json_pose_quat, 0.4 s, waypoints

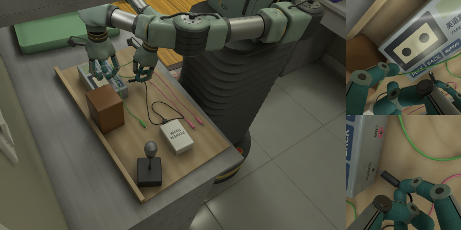R 435 -89 828, 28 -5 -96, -94 17 -29, 13, tips 0 28 102, 9 -2 142, -5 -3 140. L 573 -81 923, -1 0 -100, -14 -99 0, 28, tips 0 -28 103, 13 -7 147, -7 -22 140. Base. Camera 786 586 1578, -39 -48 -79, -84 53 10
{"right": {"position": [0.435, -0.089, 0.828], "rotation": [0.094, -0.634, 0.759, -0.112], "gripper": 0.013, "thumb": [0.000, 0.028, 0.102], "index": [0.009, -0.002, 0.142], "middle": [-0.005, -0.003, 0.140]}, "left": {"position": [0.573, -0.081, 0.923], "rotation": [0.002, -0.997, 0.072, 0.005], "gripper": 0.028, "thumb": [0.000, -0.028, 0.103], "index": [0.013, -0.007, 0.147], "middle": [-0.007, -0.022, 0.140]}, "base": [0.000, 0.000, 0.000]}

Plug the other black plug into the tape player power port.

{"right": {"position": [0.440, -0.090, 0.808], "rotation": [0.126, -0.719, 0.675, -0.113], "gripper": 0.017, "index": [-0.006, -0.001, 0.136], "middle": [0.013, -0.006, 0.127]}, "left": {"position": [0.580, -0.094, 0.872], "rotation": [0.000, -0.994, 0.112, 0.001], "gripper": 0.029, "index": [0.014, -0.008, 0.147]}}
